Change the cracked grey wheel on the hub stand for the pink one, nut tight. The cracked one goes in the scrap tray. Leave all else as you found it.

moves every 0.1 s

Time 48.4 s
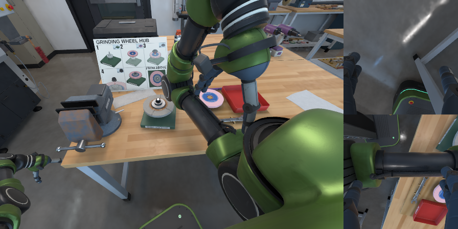C548 R528552301500600500451500587126t500425646i512574647m488574647e506574350 L325699315500600500571500570126t500575645i512426647m488426647e379613256

R501500499 L502498499
hold
hold
hold
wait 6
R502497499 L502496498e500499500
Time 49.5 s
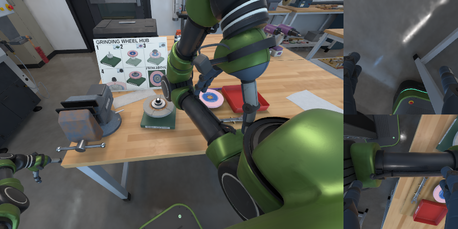C548 R528552301500600500451500587126t500425646i512574647m488574647e506574350 L325699315500600500571500570126t500575645i512426647m488426647e379612257

R502492499e500495500 L502491498e500493500
R502484499e500487500 L502483498e500485500
R501477499e500479500 L502475499e502481499
R501470499e500473500 L503468498e505485497
R501471499e500473500 L503469498e503481498
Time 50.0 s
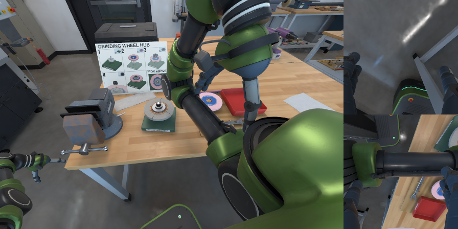C548 R528551300500600500452500587126t500425646i512574647m488574647e506573350 L325698315500600500571500570126t500575645i512426647m488426647e380615256

R501471500e500474500 L503470498e502477499
R502474500e500477500 L502472499e499472501
R502474500e500477500 L502473499e499471502
R502476499e500478500 L502474499e498470502
R501475499e499478499 L502474499e498471502
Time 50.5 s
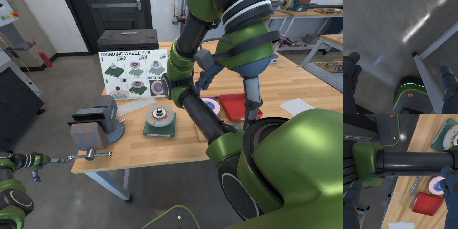C548 R529551301500600500451500587126t500425646i512574647m488574647e506573350 L325697315500600500571500570126t500575645i512426647m488426647e381617255

R501475499e499478499 L502474499e499472501
R501475499e499478500 L502474499e499472501
R501476499e500479500 L502475499e498471502
R502480499e500483499 L502478499e496466503
R502487499e500490499 L502484499e494467505
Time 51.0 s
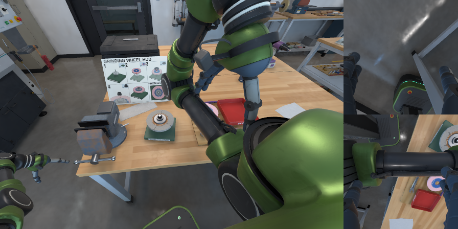C548 R529551301500600500451500587126t500425646i512574647m488574647e506573350 L325698315500600500571500570126t500575645i512426647m488426647e380616256

hold
hold
hold
L501498499
hold
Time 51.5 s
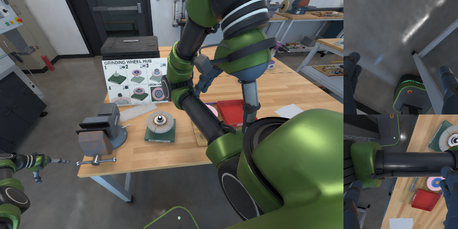C548 R529552301500600500451500587126t500425646i512574647m488574647e506574350 L325699315500600500571500570126t500575645i512426647m488426647e379613256

hold
R509498505498497495500
R516496511496495489500
R522494518494492484500
R525493522493490481500
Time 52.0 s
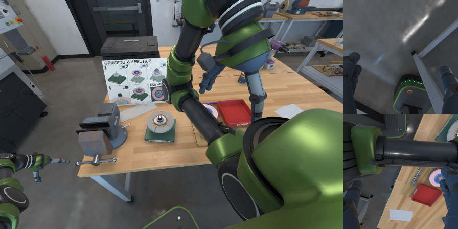C548 R533551304510599496448509585126t500425646i512574647m488574647e506577349 L325699315500600500571500570126t500575645i512426647m488426647e379612257

R525493526493489480500
R524493529493488480500
R522492532494487481500
R520492534495486482500
R517494534496487484500
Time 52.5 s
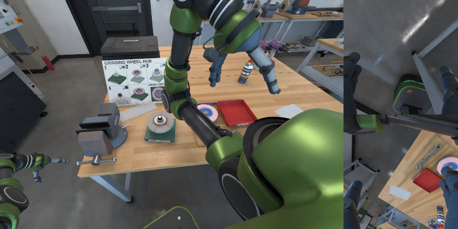C548 R544548318542590491439536570126t500425646i512574647m488574647e505587347 L325699315500600500571500570126t500575645i512426647m488426647e379612257

R514495532496488486500
R509497522498492491500
R505498511499496495500
hold
hold
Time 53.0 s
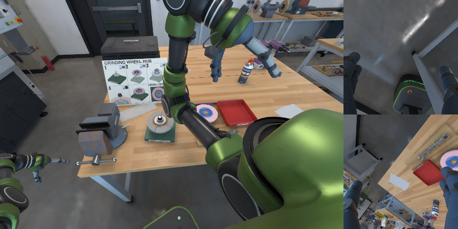C548 R547547326552585492437545564126t500425646i512574647m488574647e505592345 L325699315500600500571500570126t500575645i512426647m488426647e379612257

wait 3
R503500498
hold
hold
R502499498
hold
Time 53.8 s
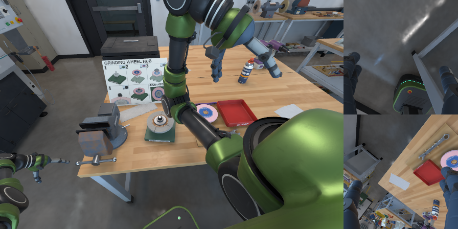C548 R547547325552585492437545564126t500425646i512574647m488574647e505592345 L325699315500600500571500570126t500575645i512426647m488426647e379612257

hold
hold
R502498499 L503496498e501500500
R502494499e500495499 L503492498e501496500
R502488499e500490499 L503486498e501489500
R501483499e500484499 L502480498e500481501
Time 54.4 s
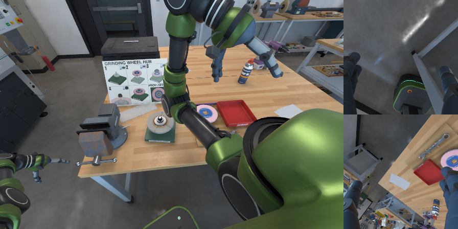C548 R547546325552585492437545564126t500425646i512574647m488574647e505592345 L325699315500600500571500570126t500575645i512426647m488426647e379613256

R501478499e500480499 L502476498e500477501
R501474499e499475500 L502472498e502480499
R502470499e499472501 L503469498e504483498
R502470499e500472501 L503469498e503481499
R502473499e500474500 L503471499e501476500
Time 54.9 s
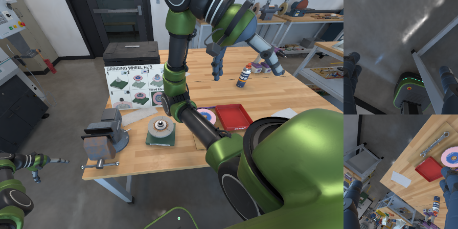C548 R547545325552585492437545564126t500425646i512574647m488574647e505591346 L325698315500600500571500570126t500575645i512426647m488426647e381616255

R501476500e500478499 L502474499e498471502
R501477500e500478499 L502475499e498472502
R501477500e500478499 L502475499e499473501
R502477499e500478499 L502475499e499473501
R502477499e500478499 L503475498e499473502
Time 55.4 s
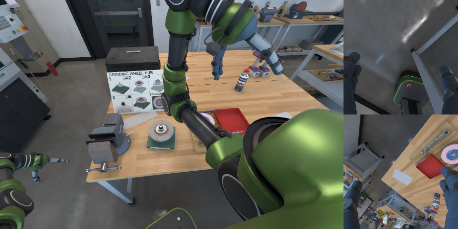C548 R547545325552585492437545564126t500425646i512574647m488574647e505589346 L325697315500600500571500570126t500575645i512426647m488426647e381615255

R502475498e500477499 L503474498e499472501
R502475499e500476499 L502473498e499470502
R501473499e499475500 L502472498e499471501
R501474499e500476499 L502473499e498471502
R501475499e500476499 L502474499e499472502
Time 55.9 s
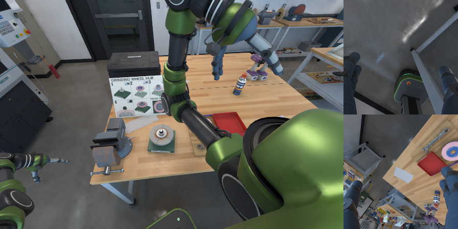C548 R547545325552585492437545564126t500425646i512574647m488574647e505590346 L325697315500600500571500570126t500575645i512426647m488426647e381616255

R502476499e500478499 L502475499e499473502
R502478499e500480499 L502476498e498472502
R502477499e500478499 L503475498e499473501
R502477499e500478499 L503475498e498471502
R502475499e500477499 L503473499e499471502
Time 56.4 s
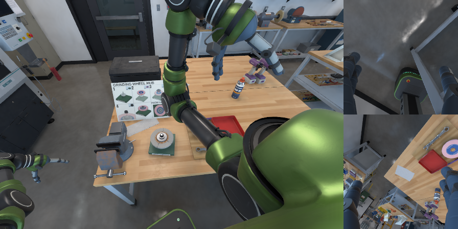C548 R547545325552585492437545564126t500425646i512574647m488574647e505590346 L325698315500600500571500570126t500575645i512426647m488426647e381616255

R502475499e500476499 L502473499e498470502
R502475499e500476500 L502473499e499472502
R501477499e500478499 L502475498e498472502
R501476499e500478499 L503475498e499473502
R501476499e500478499 L503475498e498471502
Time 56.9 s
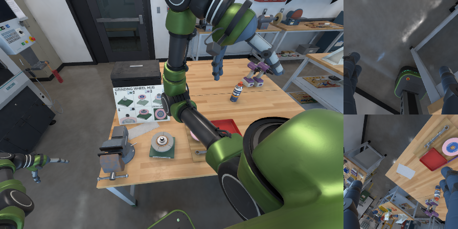C548 R547545325552585492437545564126t500425646i512574647m488574647e505591346 L325697315500600500571500570126t500575645i512426647m488426647e381616255

R502475499e500477499 L502474499e498470502
R502476499e500478499 L502474499e498471502
R502477499e500478499 L502474499e498472502
R502479499e500480499 L503477498e498471502
R502482499e501484498 L503481498e494462505
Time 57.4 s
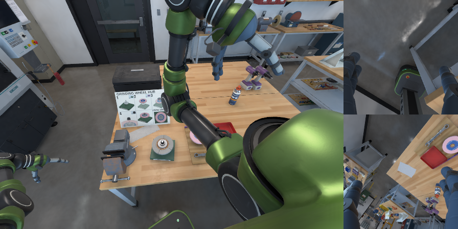C548 R547545325552585492437545564126t500425646i512574647m488574647e505591346 L325698315500600500571500570126t500575645i512426647m488426647e381615255

R502487499e501489498 L503486498e494468505
L502490498e496479504
Le498492502
hold
hold
hold
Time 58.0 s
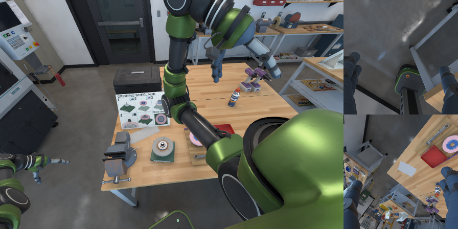C548 R547547325552585492437545564126t500425646i512574647m488574647e505593345 L325699315500600500571500570126t500575645i512426647m488426647e379613256

R504504505499497497500 L503486499
R506510511497494493500 L503473499
R508517519495490489500 L504455498
R509522525493487487500 L503442498
R510525528493484486500 L503434498
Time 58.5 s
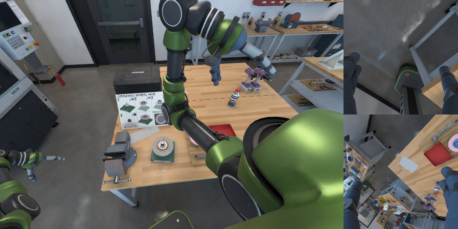C548 R549551331562578494437555555126t500425646i512574647m488574647e506603341 L325687315500600500571500570126t500575645i512426647m488426647e384621253

R509528529493483486500 L502430499
R507529530493483486500 L502429499
R506530530493483486500 L504431499501500500500t500497500i500503500m500503500
R505531530493482486500 L518442502505501503500t500493503i500506502m500506502
R504533529493482487500 L536458505509502505500t500497500i500503500m500503500
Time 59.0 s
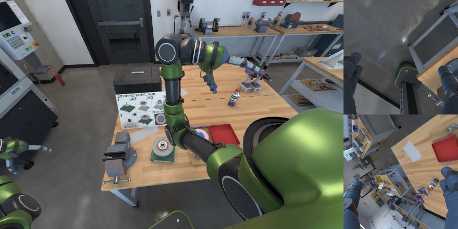C548 R552564345578563503439573532126t500425646i512574647m488574647e509625329 L327658315498600502571499570126t500572646i512429647m488429647e384622253

R504534528493482487500 L554477508511505506500t500497500i500502500m500502500
R504536528493482488500 L565492511512507506500t500495501i500504501m500504501
R503538528493481488500 L570501513511510505500t500499499i500501499m500501499
R502539528493481489500 L570505514510512504500t500497499i500503499m500503499
R502541526493480489500 L569505514509514503500i500502499m500502499
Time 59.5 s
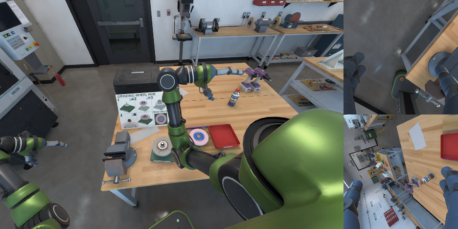C548 R553579358585548520449586507126t500425646i512574647m488574647e517643311 L352653321491598519579495561118t500568646i512433647m488433647e401639249

R503542525493480489500 L569505513508515502500t500494499i500507499m500507499
R504544524493481489500 L569505513507515502500t500496500i500505500m500505500
R505545523494481489500 L569504513506516502500t500492500i500508500m500508500
R507547522494481489500 L568504513505517503500t500495500
R509547521494481489500 L568504513505517503500t500492500i500505500m500505500
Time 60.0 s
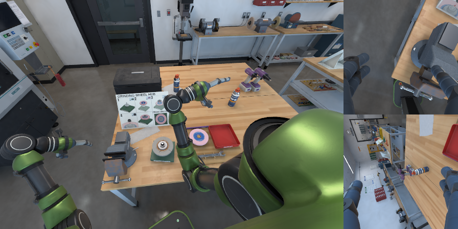C548 R554598370584537540466593486126t500425646i512574647m488574647e529656290 L381655327493595531591494541101t500560646i512442647m488442647e417648245

R511547520494480488500 L568505513504517503500t500495500i500505500m500505500
R513546519494480488500 L568505513504518503500t500495500i500505500m500505500
R514545517494480488500 L568505514503518503500t500495500i500505500m500505500
R514543516494481489500 L568504514503519503500t500495500i500505500m500505500
R513540514495481488500 L567505514502519503500t500495500i500505500m500505500
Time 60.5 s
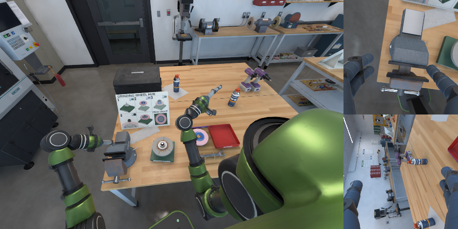C548 R559616378576528558488595471126t500425646i512574647m488574647e541660268 L408657333496593537598497517088t500553646i512448647m488448647e428652245

R512538514494481488500 L567504513502519504500t500495500i500509500m500509500
R510536512493481489500 L567505513502519504500t500495500i500505500m500505500
R508534511492481489500 L567504513502519504500t500492500i500505500m500505500
R505532509491481489500 L567504513502519504500t500495500i500505500m500505500
R502531508491481490500 L567504514502519504500t500495500i500509500m500509500
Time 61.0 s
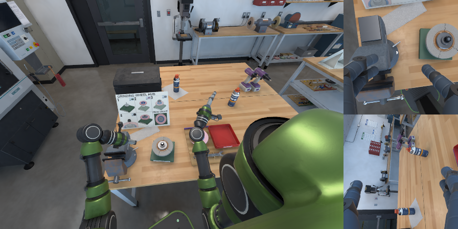C548 R563634385560523577516591461126t500425646i512574647m488574647e544660253 L440660340502591540599504486070t500543646i512456646m488456646e438652248

R499530506490481491500 L568505514502520504500t500495500i500505500m500505500
R496531504488481491500 L567504514502520504500t500495500i500505500m500505500
R494530502487482491500 L565504513502519504500t500495500i500505500m500505500
R492529500487482492500 L561503511502517504500t500492500i500509500m500509500
R491528497486483493500 L550503509502514503500t500495500i500505500m500505500
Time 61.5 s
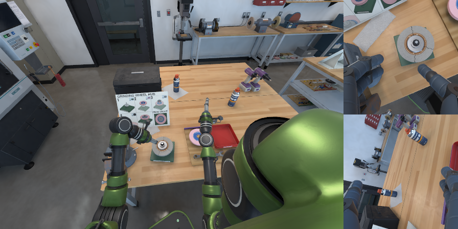C548 R561646388543529586537581454126t500425646i512574647m488574647e542659246 L466662346507591541591511461057t500538646i512464647m488464647e447649254

R489528494485483493500 L537502506502510501500t500492500i500505500m500505500
R488528492484484493500 L521501503502506500500i500505500m500505500
R486526490484484493500 Lt500495500i500509500m500509500
R485524487484484494500 Lt500495500i500505500m500505500
R485522484484484494500 Lt500495500i500505500m500505500
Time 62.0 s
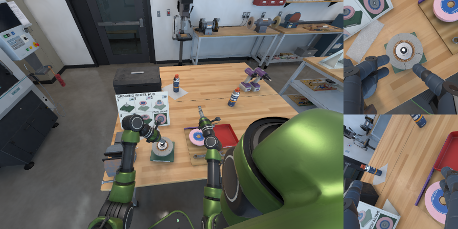C548 R556659386525545586557564449126t500425646i512574647m488574647e539659244 L479663349510590542586514451038t500529646i512473647m488473647e450648257

R485520482484485494500 Lt500495500i500505500m500505500
R485518480483485493500 Lt500495498i500504499m500504499
R484516477483485493500 Lt500487495i500511497m500511497
R484514474483485493500 Lt500496499i500503499m500503499
R484511471483485493500 Lt500491498i500507499m500507499
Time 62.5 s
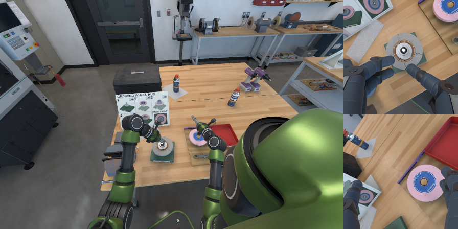C548 R548669376511565575576543451126t500425646i512574647m488574647e538658243 L479663349510590542586514451017t500517643i512483645m488483645e450648257

R485509469483485493500 Lt500506503i500496502m500496502
R485506467483486492500 Lt500505502
R487505465483486492500
R488502462483487492500
R491501461483487491500
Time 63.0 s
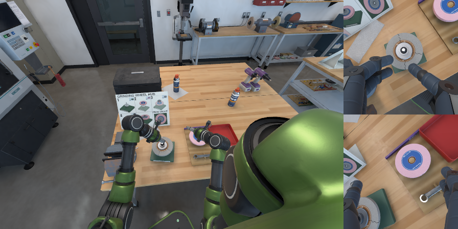C548 R542672364506580560588524460126t500425646i512574647m488574647e538658242 L479663349510590542586514451025t500521645i512480647m488480647e450648257

R493499464485489492500
R496499469488491493500
R498499480492495496500
hold
hold
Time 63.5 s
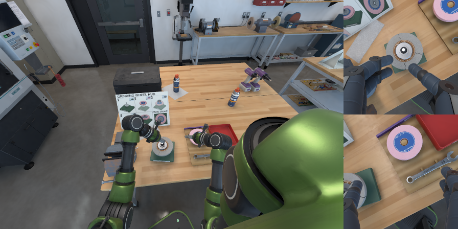C548 R540673351507589545595508469126t500425646i512574647m488574647e538658242 L479663349510590542586514451025t500522645i512479647m488479647e450648257

hold
hold
hold
R499499498
R498498498 L500498497
R497498498
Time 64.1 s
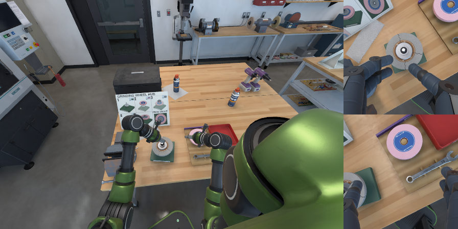C548 R540673351507589545595508469126t500425646i512574647m488574647e538658242 L479663349510590542586514451025t500522645i512479647m488479647e450648257

hold
L499499498
hold
hold
hold
B498493506
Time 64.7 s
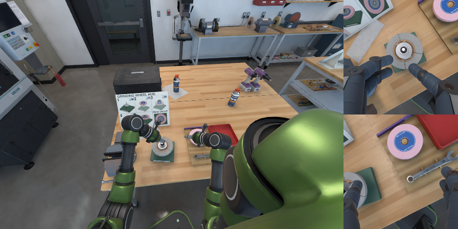C548 R540673351507589545595508469126t500425646i512574647m488574647e538658242 L479662349510590542586514451025t500522645i512479647m488479647e450648257

B496481517
B493467530
B492456539
B491451543
B491452543
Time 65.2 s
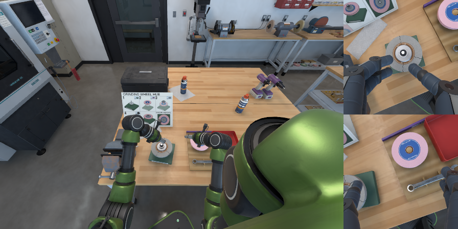C548 R540673351507589545595508469126t500425646i512574647m488574647e536658241 L479662349510590543586514451025t500522645i512479647m488479647e448648257

B492458538
B494469529
B496483516
hold
hold
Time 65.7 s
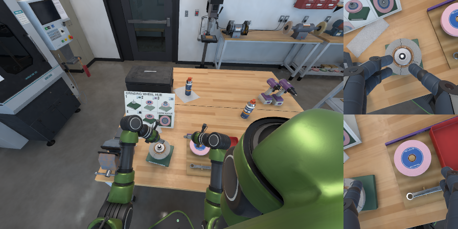C548 R538673350507589545595508469126t500425646i512574647m488574647e538658241 L477662348510590542586514451025t500522645i512479647m488479647e449648256

hold
hold
hold
hold
hold
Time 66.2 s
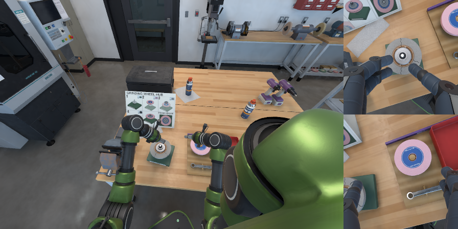C548 R539673350507589545595508469126t500425646i512574647m488574647e538658242 L479662349510590542586514451025t500522645i512479647m488479647e450648256

hold
hold
hold
hold
hold
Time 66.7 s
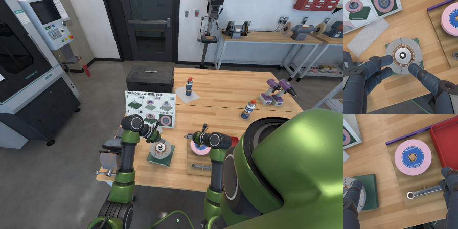C548 R540673351507589545595508469126t500425646i512574647m488574647e539658242 L479662349510590542586513451025t500522645i512479647m488479647e451648257

L502509502497503502500
L502520504495506503500
L502531507493508505500
L502538509492509506500
L503541510491510507500
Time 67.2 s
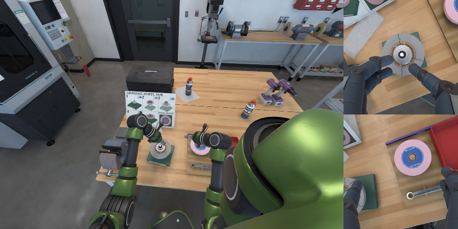C548 R540673351507589545595508469126t500425646i512574647m488574647e538658242 L479674352508594533580514442025t500522645i512479647m488479647e451646260

L504542510490511508500
L504542510489513509500
L504541510487515509500
L503534509485515508500
L502527507484513507500
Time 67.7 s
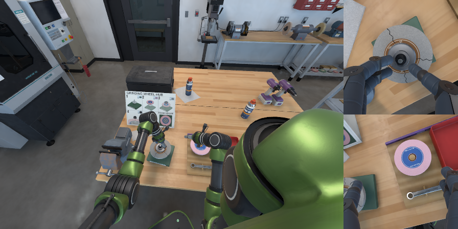C548 R540673351507589545595508469126t500425646i512574647m488574647e538658242 L481691356501599514565510424025t500522645i512479647m488479647e455634274

L501517503487510505500
L500508499492506503500
L500502497496503502500
L499499497
hold
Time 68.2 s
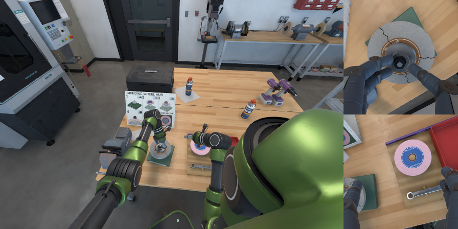C548 R539673350507589545595508469126t500425646i512574647m488574647e538658241 L481695357497600503558504419025t500522645i512479647m488479647e458622285

hold
hold
Rt500501500i500499500m500499500 L499505499t500499500i500501500m500501500
Rt500504501i500497501m500497501 L499509498t500497499i500503499m500503499
Rt500513504i500490503m500490503 L498513498t500497500i500504500m500504500
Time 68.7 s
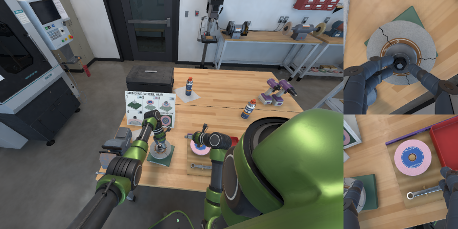C548 R540673350507589545595508469126t500426646i512573647m488573647e538658241 L481696357497600503558504419024t500521645i512480647m488480647e458621285

Rt500504500i500496500m500496500 L498512497t500496500i500505500m500505500
Rt500502499 L498508498501497499500i500504500m500504500
Rt500499497i500500498m500500498 L499503498501491499500t500496500i500505500m500505500
Rt500501499i500498499m500498499 L500501499501472500500t500499500i500505500m500505500
Rt500503499i500497499m500497499 L500501499500452500500t500492497i500506498m500506498
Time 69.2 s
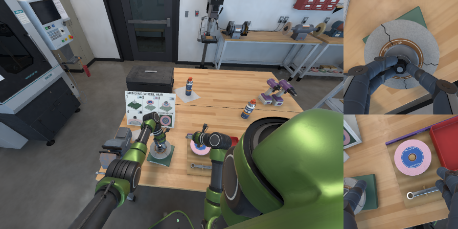C548 R539673350507589545595508469116t500433646i512566647m488566647e538658242 L481699357496600504573505431014t500518645i512487647m488486647e457623284

Rt500505500i500496500m500496500 L500501499500437500500t500483492i500511495m500512495
Ri500496500m500496500 L500501498500431499500t500476488i500516492m500518492
Rt500505500i500495500m500495500 L500500498500430499500i500514493
Rt500505500 L500500498500430498500
Rt500505500i500496500m500496500 L500500498500430499500
